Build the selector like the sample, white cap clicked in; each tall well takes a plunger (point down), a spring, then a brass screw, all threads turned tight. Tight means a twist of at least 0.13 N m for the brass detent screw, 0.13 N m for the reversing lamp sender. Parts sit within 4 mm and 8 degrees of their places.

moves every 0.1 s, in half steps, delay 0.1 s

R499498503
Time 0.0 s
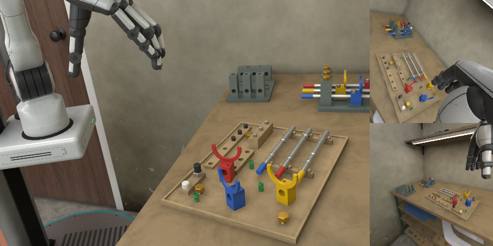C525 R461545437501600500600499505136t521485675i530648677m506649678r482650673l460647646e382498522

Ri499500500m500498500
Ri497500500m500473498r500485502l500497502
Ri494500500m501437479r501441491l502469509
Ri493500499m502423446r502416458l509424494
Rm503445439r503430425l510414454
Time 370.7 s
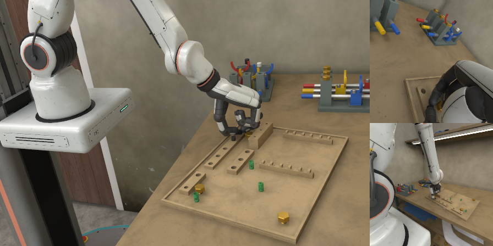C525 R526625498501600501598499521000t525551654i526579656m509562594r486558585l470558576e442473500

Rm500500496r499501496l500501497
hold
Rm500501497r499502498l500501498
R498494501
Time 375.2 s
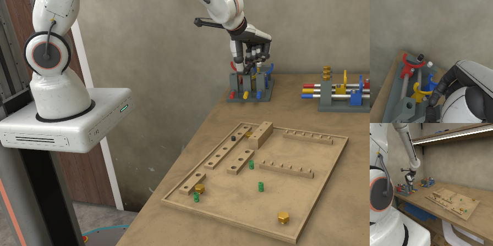C525 R542605570502600503561497579000t524552654i526578657m509564589r486561580l469559572e447476522

Rt501504499i501497499
Rt501500500i500499500
Rt500499500i500501500
Rt500498500i500502500
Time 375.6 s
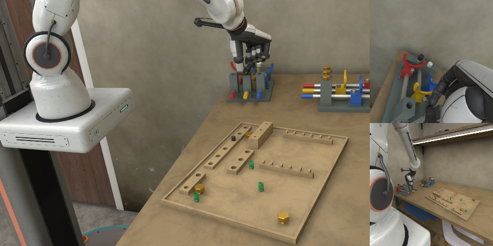C525 R542605570502600503561497579000t525552655i526578657m509564589r486561580l469559572e447476522

Rt500497500i500503500
Rt500493500i499508500m500499506r500500504l500499502
Ri499508500m500498510r500499506l501497507
Rm500497511r500495507l501498505
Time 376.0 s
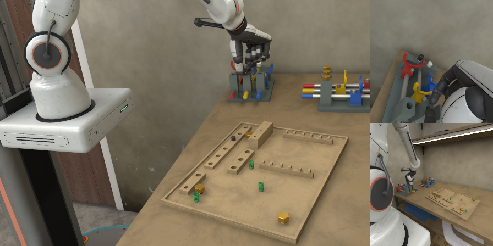C525 R542605570502600503561497579007t525546655i525586657m509562595r486560583l469558575e447476522

Rm500500508r500497507l501498508
Rm500501506r500501505
Rm500500503r500501505l501499505
Rm500500503r500500503
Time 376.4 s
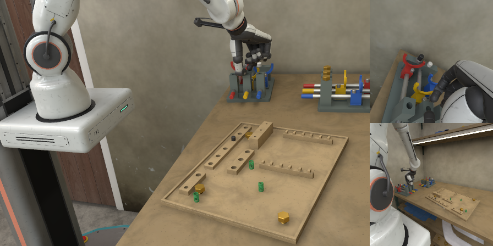C525 R542605570502600503561497579009t525544655i525588657m509562604r486559591l470556583e447476522

hold
Rr500499502l500500501
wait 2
R497488499
R498480496
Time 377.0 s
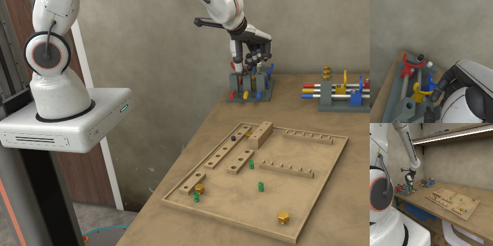C525 R542604570502600503561497579009t525544655i525588657m509562606r486557594l470555585e446476522

R494478483
R488484468
R484494452
R482502438
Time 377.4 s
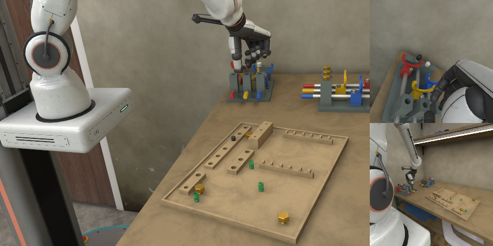C525 R540601564502600503561496579009t525544655i525588657m509562606r486557594l470555585e443474519

R478510424499500503500
R473512413
R471516408
R470520402
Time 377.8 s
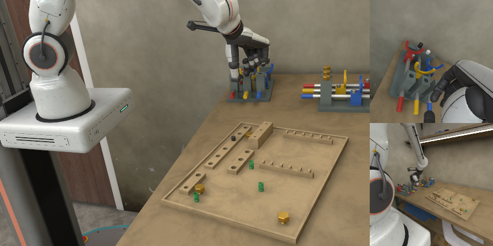C525 R535604545502600503561496579009t525544655i525588657m509562606r486557594l470555585e441472513

R472522401
R471522399496500502500
R470522402
R470522402
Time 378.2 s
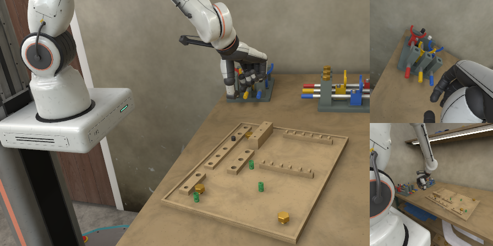C525 R530609523502600502561497579009t525544655i525588657m509562606r486557594l470555585e440472505

R471524403
R473524404
R476524414497500503500
R479522426
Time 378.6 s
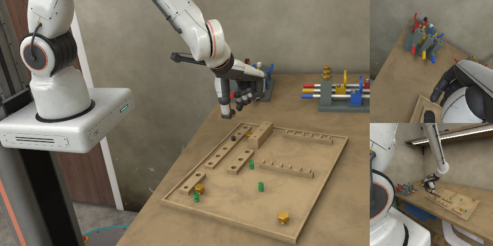C525 R524614503502600502561497579009t525544655i525588657m509562606r486557594l470555585e442474497

R480522437
R483522448
R489522467
R494520483
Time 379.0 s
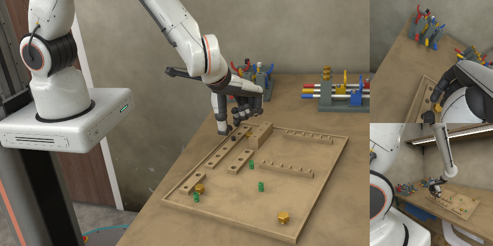C525 R521619491501600502561498579009t525544655i525588657m509562606r486557594l470555585e444477491

R497510493
R498502496
hold
hold
R498508501
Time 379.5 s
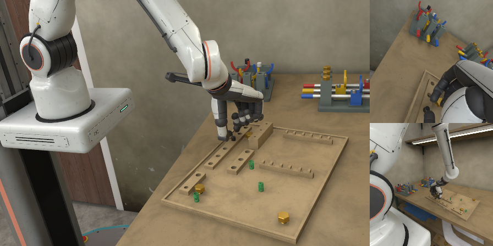C525 R521621490501600501561499579009t525544655i525588657m509562606r486557594l470555585e445478490

R499518503498500501500
R499520503
R498514501
R497506499
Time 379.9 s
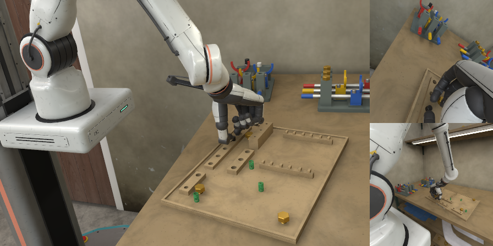C525 R521625490500600500561500579009t525544655i525588657m509562606r486557594l470555585e448479489

hold
hold
Rt500505500i500495500
hold
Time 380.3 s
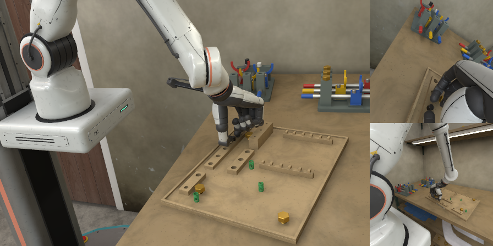C525 R521625490500600500561500579008t525545655i525587657m509562606r486557594l470555585e448479489

Ri501495500
Rt500503500i501495500
Ri501495500
Rt500503500i500495500
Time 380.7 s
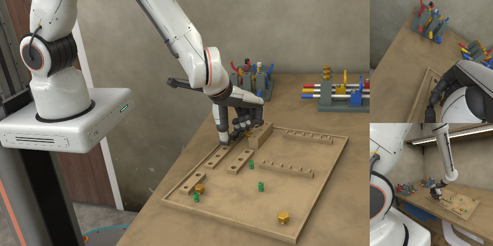C525 R521625490500600500561500579000t525550655i526581657m509562606r486557594l470555585e448479489

Rt500500499i500499499
Rt500502498i500497498m500500498r500500498l501500498
Rt501505497i501495497m500499495r500500496l501501496
Rt501506497i501495497r500500496
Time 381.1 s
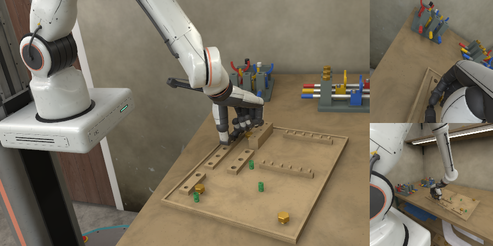C525 R521625490500600500561500579000t525550654i526579656m509562603r486557592l470556583e448479489

Rt501507498i501494498m500500495r500500496l501501496
Rm500500495r500500496l501501496
Rt500505499r500500496
Ri501494497m500500496r500501496l500501497
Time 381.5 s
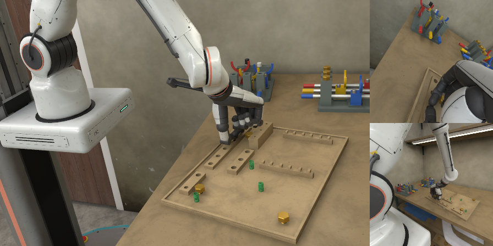C525 R521625490500600500561500579000t525552654i526579657m509561597r486557587l470557578e447479489

Rm500500496r500501496l500501497
hold
Rm500501496r499501496l500501497
hold
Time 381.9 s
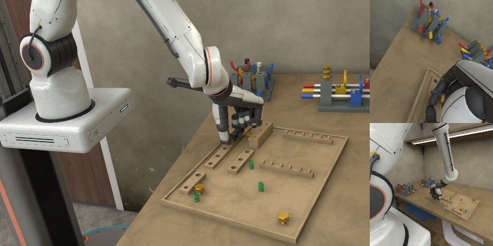C525 R521625490500600500561500579000t525552654i526579657m509561592r486558582l470558575e447479489

hold
R498488501m500502498r500502498l500501499
R499476503
R501470511t501507498i501493497r500502499
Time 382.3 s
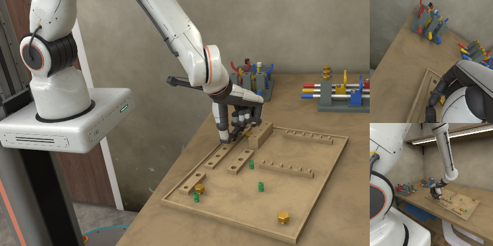C525 R521623490501600500561500579000t524551654i526578656m509564589r486560580l469560573e446478490

R501470526
R505470544
R507472558
R508472574
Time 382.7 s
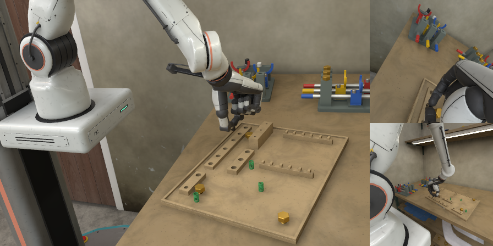C525 R522616499500600500561500579000t525552655i526578657m509564589r486560580l469560572e442475496

R508472584
R511470594
R511470601
R511470601
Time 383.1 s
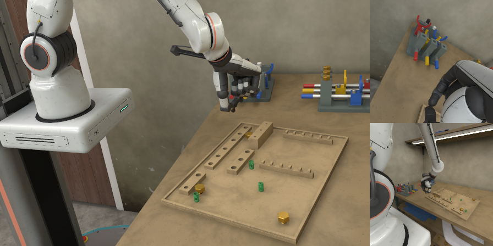C525 R525610523500600499561501579000t525552655i526578657m509564589r486560580l469560572e438471505

R511470601
R513470600
R513472600
R511472601504500498500
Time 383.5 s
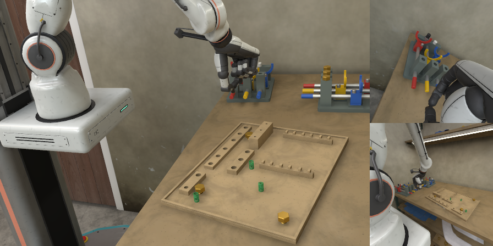C525 R528604543500600499561501579000t525552655i526578657m509564589r486560580l469560572e436470512

R511474601
R512476592
R511480581
R510486568
